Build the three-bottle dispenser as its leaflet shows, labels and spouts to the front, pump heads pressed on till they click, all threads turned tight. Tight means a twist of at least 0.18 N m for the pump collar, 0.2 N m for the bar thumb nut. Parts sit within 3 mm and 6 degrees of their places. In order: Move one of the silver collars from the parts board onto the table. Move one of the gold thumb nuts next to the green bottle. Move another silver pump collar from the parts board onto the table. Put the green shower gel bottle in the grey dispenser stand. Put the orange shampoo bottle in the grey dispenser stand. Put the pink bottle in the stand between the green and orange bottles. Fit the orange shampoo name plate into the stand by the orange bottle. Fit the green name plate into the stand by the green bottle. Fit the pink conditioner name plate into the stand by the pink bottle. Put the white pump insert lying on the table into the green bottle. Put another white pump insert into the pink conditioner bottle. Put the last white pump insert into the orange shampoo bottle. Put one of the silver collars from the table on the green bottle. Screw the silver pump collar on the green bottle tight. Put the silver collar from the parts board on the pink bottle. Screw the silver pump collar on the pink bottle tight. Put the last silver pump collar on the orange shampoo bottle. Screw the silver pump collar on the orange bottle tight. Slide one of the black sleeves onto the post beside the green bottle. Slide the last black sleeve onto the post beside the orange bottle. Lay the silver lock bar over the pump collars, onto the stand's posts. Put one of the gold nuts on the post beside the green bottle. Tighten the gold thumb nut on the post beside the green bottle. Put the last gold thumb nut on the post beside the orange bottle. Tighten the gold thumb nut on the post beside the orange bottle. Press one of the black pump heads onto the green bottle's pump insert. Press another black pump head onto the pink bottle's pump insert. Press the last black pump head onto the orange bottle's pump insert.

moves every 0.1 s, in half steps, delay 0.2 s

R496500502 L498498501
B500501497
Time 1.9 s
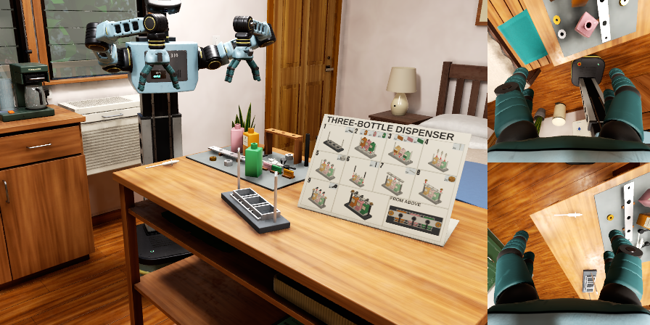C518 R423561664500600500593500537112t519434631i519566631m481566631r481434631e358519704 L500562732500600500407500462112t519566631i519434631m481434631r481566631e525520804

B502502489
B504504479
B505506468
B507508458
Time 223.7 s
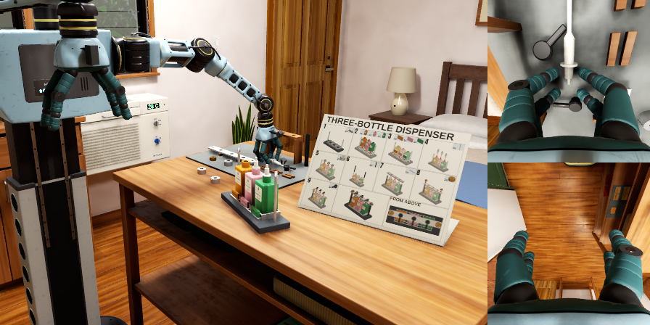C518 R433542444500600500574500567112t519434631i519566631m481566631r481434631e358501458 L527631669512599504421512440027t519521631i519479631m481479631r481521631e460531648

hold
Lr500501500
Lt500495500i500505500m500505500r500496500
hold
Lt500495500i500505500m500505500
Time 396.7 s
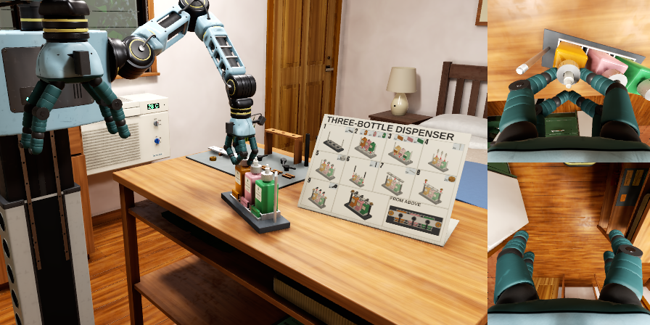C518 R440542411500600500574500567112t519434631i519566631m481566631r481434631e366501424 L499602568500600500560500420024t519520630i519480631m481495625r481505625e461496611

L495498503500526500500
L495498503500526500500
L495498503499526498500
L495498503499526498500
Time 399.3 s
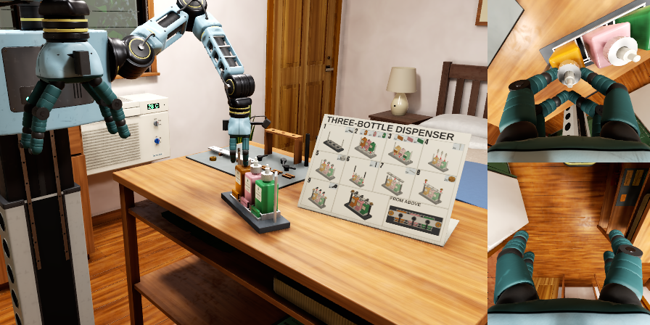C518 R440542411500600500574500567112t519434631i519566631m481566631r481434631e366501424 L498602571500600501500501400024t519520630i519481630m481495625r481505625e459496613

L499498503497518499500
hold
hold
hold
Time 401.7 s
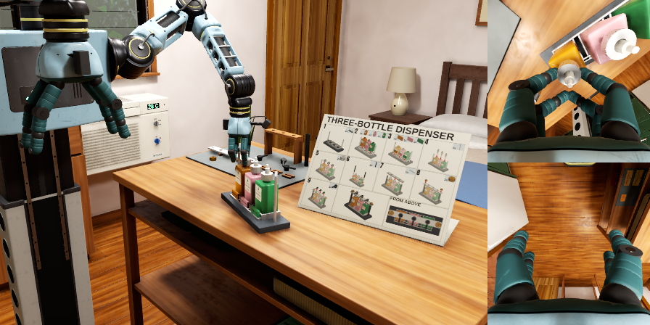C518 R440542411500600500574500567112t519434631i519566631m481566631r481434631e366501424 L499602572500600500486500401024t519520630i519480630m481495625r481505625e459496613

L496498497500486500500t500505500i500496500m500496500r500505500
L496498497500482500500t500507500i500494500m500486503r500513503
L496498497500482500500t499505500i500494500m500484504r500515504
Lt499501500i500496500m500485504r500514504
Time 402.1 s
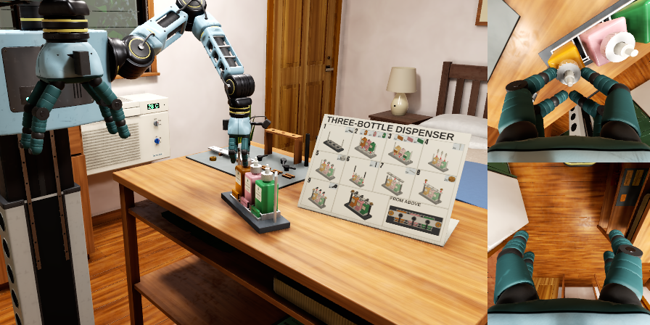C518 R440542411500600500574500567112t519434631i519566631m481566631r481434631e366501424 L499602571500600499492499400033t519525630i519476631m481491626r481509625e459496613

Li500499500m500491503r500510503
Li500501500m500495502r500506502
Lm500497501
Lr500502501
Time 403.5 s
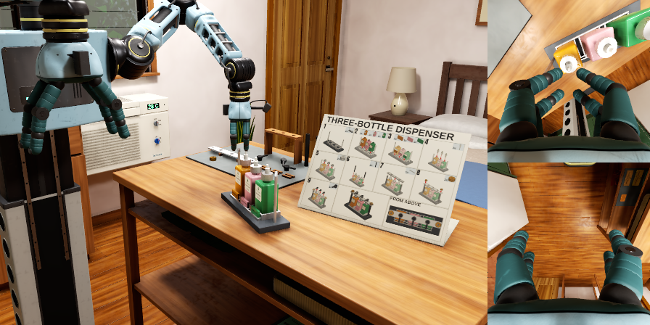C518 R440542411500600500574500567112t519434631i519566631m481566631r481434631e366501424 L499589572501600500501500400020t518519630i519483629m481485629r481515629e452491614

L567472630506446495500i500498501
L575488644506448495500
L577500649507450492500e516524510
L578510651507454492500e528532510
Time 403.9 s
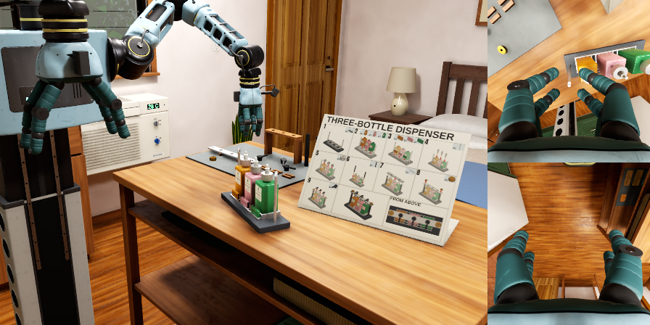C518 R440542411500600500574500567112t519434631i519566631m481566631r481434631e366501424 L508583588502600503526502403028t518522631i519478631m481478631r481522631e446489614

L578516651507454492500
L576522652507456492500
L576526652508454489500
L578530651508452489500
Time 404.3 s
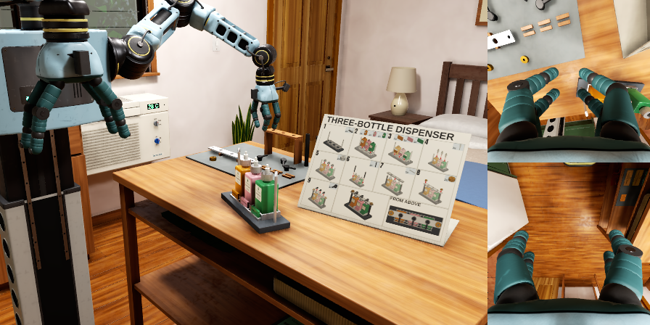C518 R440542411500600500574500567112t519434631i519566631m481566631r481434631e366500424 L521584612504600506550503413028t518522631i519478631m481477631r481522631e450493616

L577536649509446486500
L573540640509442486500
L555536611509452486500
L537528575506466490500
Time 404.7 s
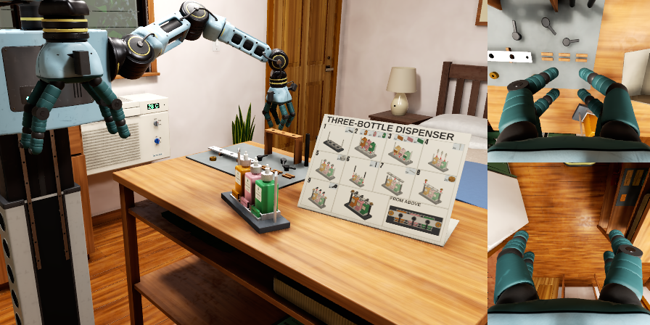C518 R440542411500600500574500567112t519434631i519566631m481566631r481434631e366500424 L534589636507599510572502430028t518522631i519478631m481477631r481522631e459503616

L518516540505480493500
L507508517
hold
hold
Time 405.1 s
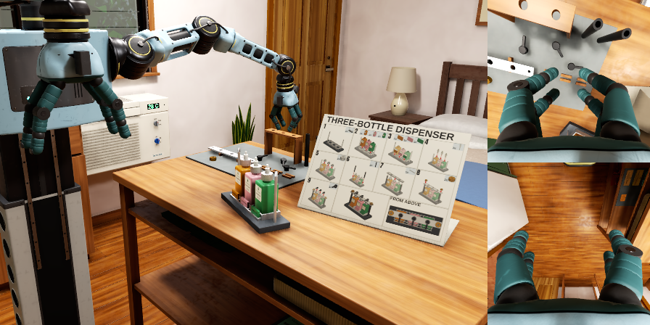C518 R440542411500600500574500567112t519434631i519566631m481566631r481434631e365500424 L541594648509599514584500445028t518522631i519478631m481477631r481522631e468513614

hold
hold
B503503500
B513511500
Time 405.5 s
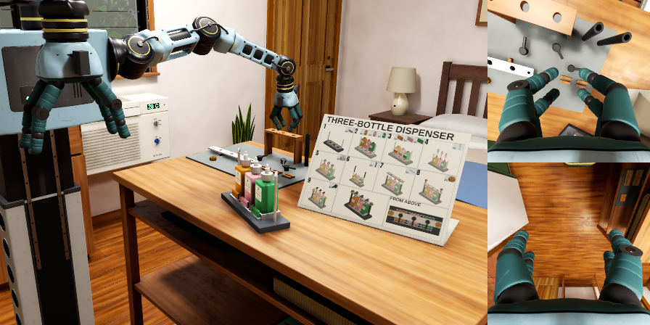C518 R440542411500600500574500567112t519434631i519566631m481566631r481434631e366500424 L541594648509598515584500446028t518522631i519478631m481477631r481522631e468514613

B525521500
B534529499
B537531499
B534529499
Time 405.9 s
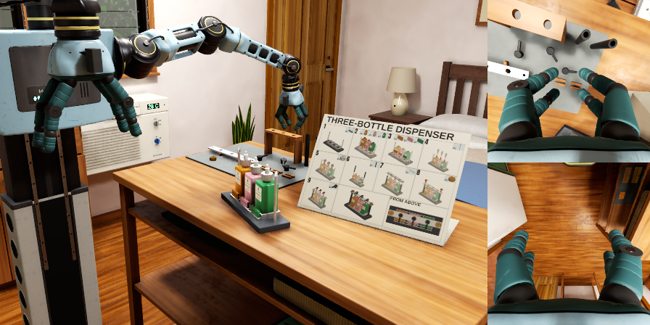C518 R447542410501600500574500567112t519434631i519566631m481566631r481434631e373500424 L548593647510598515584499446028t518522631i519478631m481477631r481522631e475514612

B526522500
B513511500
hold
hold
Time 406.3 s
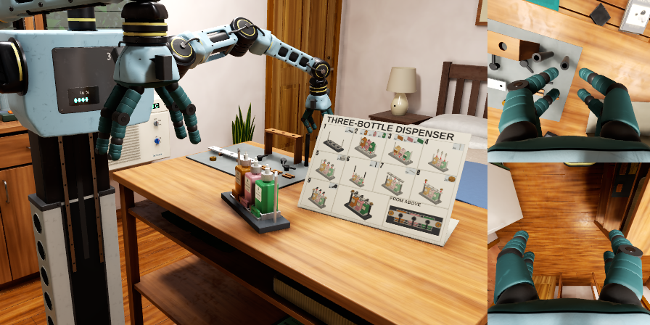C518 R469543407499600500574501567112t519434631i519566631m481566631r481434631e391500421 L570595644508599515584501446028t518522631i519478631m481477631r481522631e494514610

hold
hold
hold
hold
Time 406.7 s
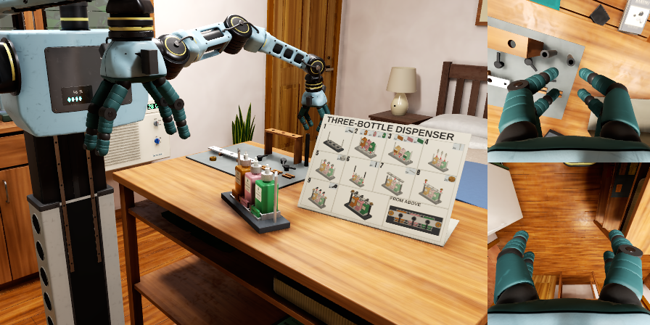C518 R464542407501600500574500567112t519434631i519566631m481566631r481434631e391500421 L566593645510598515584500446028t518522631i519478631m481477631r481522631e494513610

hold
hold
hold
hold
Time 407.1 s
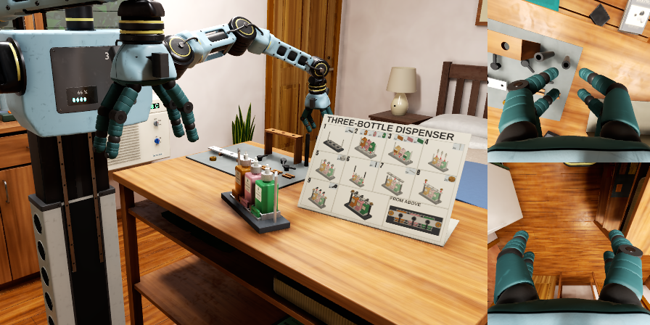C518 R467542407500600500574500567112t519434631i519566631m481566631r481434631e392500421 L568594644509598515584500446028t518522631i519478631m481477631r481522631e495514610

hold
hold
L496498502
L495502503
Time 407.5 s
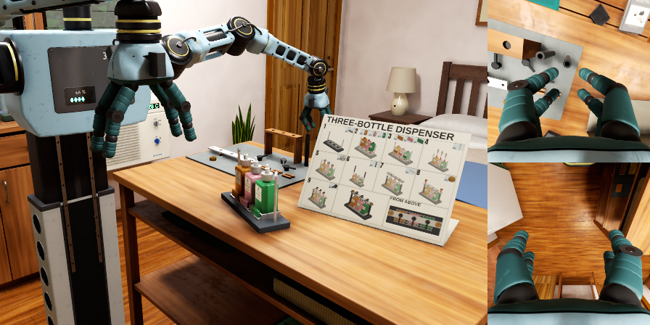C518 R466542407500600500574500567112t519434631i519566631m481566631r481434631e392500421 L568594644509598515584500446028t518522631i519478631m481477631r481522631e495514610

L496518505
L499540507
L502558508
L503562505
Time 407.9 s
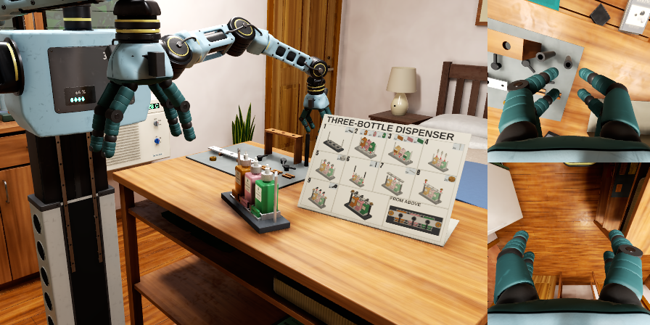C518 R466542407500600500574500567112t519434631i519566631m481566631r481434631e391500421 L567596645509598515584500446028t518522631i519478631m481477631r481522631e495515610

L500550504
L499532503
L496516502
hold
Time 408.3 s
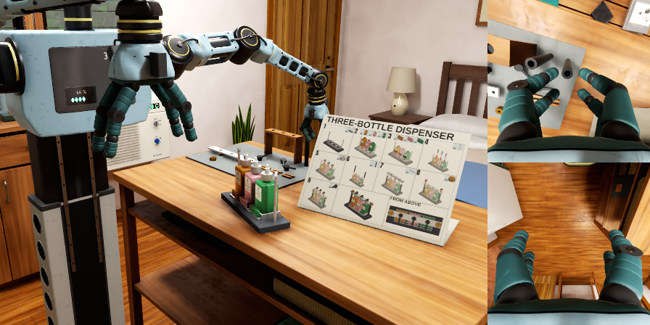C518 R466542407500600500574500567112t519434631i519566631m481566631r481434631e392500421 L568605646509599514584500446028t518522631i519478631m481477631r481522631e498521608

hold
hold
hold
hold
hold
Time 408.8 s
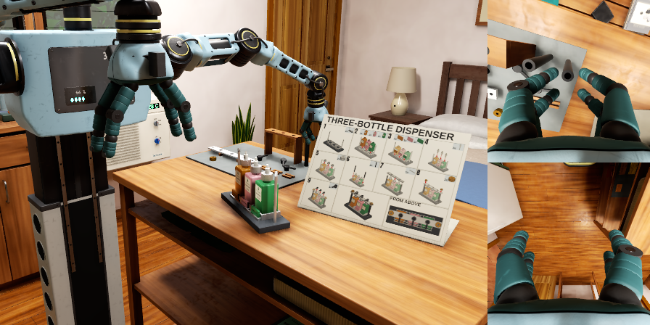C518 R466542407500600500574500567112t519434631i519566631m481566631r481434631e392500421 L568607646509598515584500446028t518522631i519478631m481477631r481522631e499522607

hold
L495496498
hold
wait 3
Lt500495500i500505500m500504500r500495500
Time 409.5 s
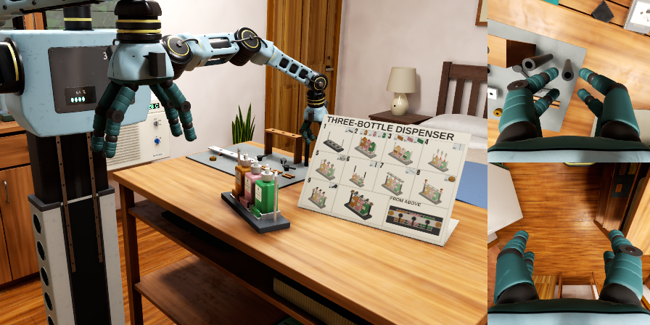C518 R466542407500600500574500567112t519434631i519566631m481566631r481434631e392500421 L568606646509598515584500446028t518522631i519478631m481477631r481522631e499522607

hold
Lt500495500i500505500m500504500
Lt500495500i500505500m500504500r500495500
Lt500495500i500505500m500504500r500496500
Lt500495500i500505500m500504500r500496500
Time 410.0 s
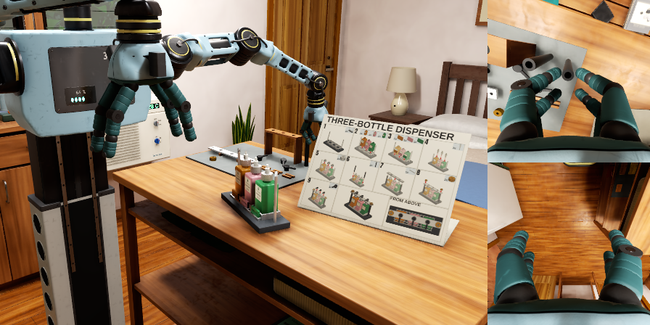C518 R466542407500600500574500567112t519434631i519566631m481566631r481434631e392500421 L568606646509598515584500446018t518517631i519482631m481481631r481518631e499522607

Lt500495500i500505500m500504500r500495500
Lt500500499i500500499m500504500
Li500500499m500504500r500496500
Lt500501499m500504500r500495500
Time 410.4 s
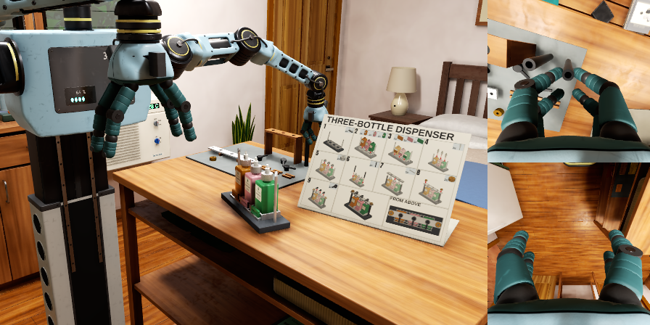C518 R466542407500600500574500567112t519434631i519566631m481566631r481434631e392500421 L568606646509598515584500446012t518513632i519485632m481486631r481513631e499522607

Lm500504500
Lm500504500r500495500
Lm500499500r500497500
Lt500494498i500510497m500508497r500492496
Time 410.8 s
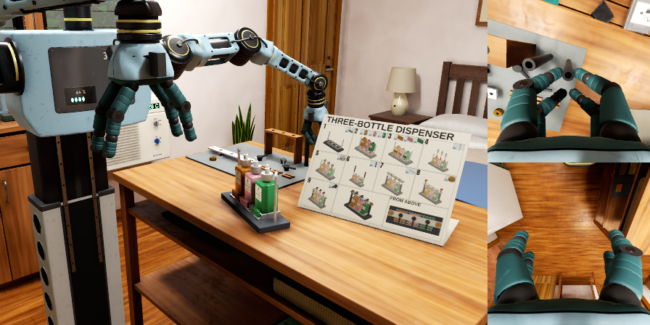C518 R466542407500600500574500567112t519434631i519566631m481566631r481434631e392500421 L568606646509598515584500446014t518514631i519484631m481490631r481508631e499522607

Lt500487495i500520491m500518491r500483490
Lt500482491i500528485m500526484r500476484
Lm500524485
Lt500483492m500524485r500477485
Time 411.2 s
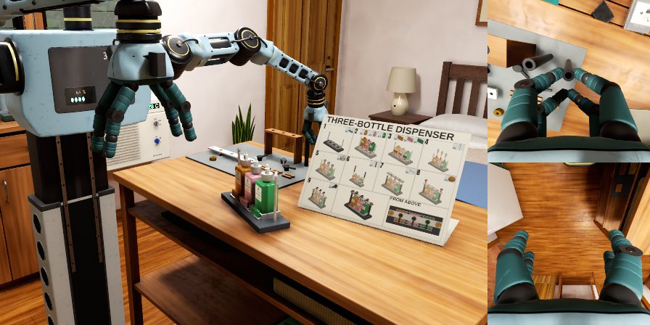C518 R466542407500600500574500567112t519434631i519566631m481566631r481434631e392500421 L568606646509598515584500446010t518512630i519487630m481493630r481504629e499522607

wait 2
L496480500
L496460500
L496438500
L493424495
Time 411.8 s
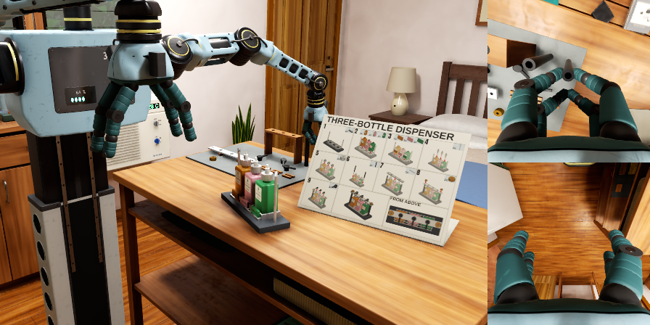C518 R466542407500600500574500567112t519434631i519566631m481566631r481434631e392500421 L568606646509598515584500446009t518512630i519487630m481494630r481504629e499521607

L484414470499498498500
L474410441499496498500
L462406409499494498500
L453404387500494500500
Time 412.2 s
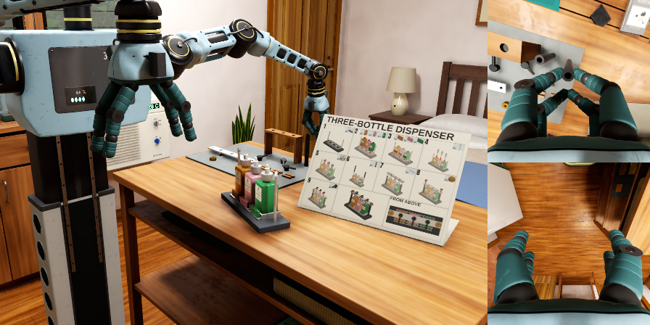C518 R466542407500600500574500567112t519434631i519566631m481566631r481434631e391500421 L567596645510598515584500446009t518511630i519487630m481494630r481504629e495514610

L448408374498494501500e439408496
L444412367498494501500
L444420362496494502500
L442426361496494502500
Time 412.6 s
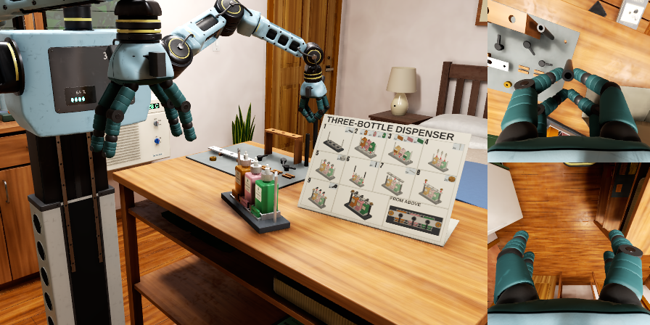C518 R466542407500600500574500567112t519434631i519566631m481566631r481434631e392500421 L561581629510598516586499449009t518511630i519487630m481494630r481504629e485498610

L439432356497494504500e459448481
L438440354497494504500e463478499
L438446350497494504500e474512520
L439452352498494501500e491534530
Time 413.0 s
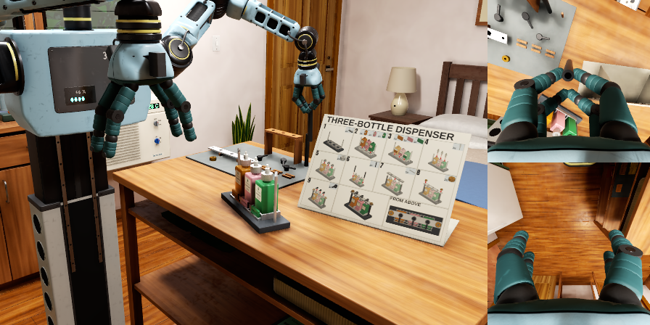C518 R466542407500600500574500567112t519434631i519566631m481566631r481434631e392500421 L553569607510598516588499452009t518511630i519487630m481494630r481504629e477486607

L439458352498494501500e509536522
L438464350498494501500e526522507
L438472345498494501500
L437482343498492501500
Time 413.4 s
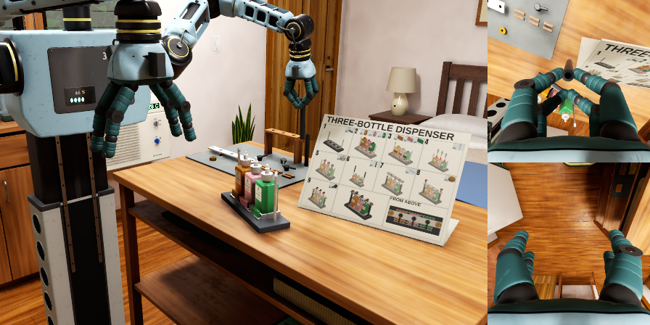C518 R466542407500600500574500567112t519434631i519566631m481566631r481434631e392500421 L544561584509598516589499455009t518511630i519487630m481494630r481504629e473488610

L437492343
L435502344496492502500
L435512344496492502500
L437524348496492502500e595510422
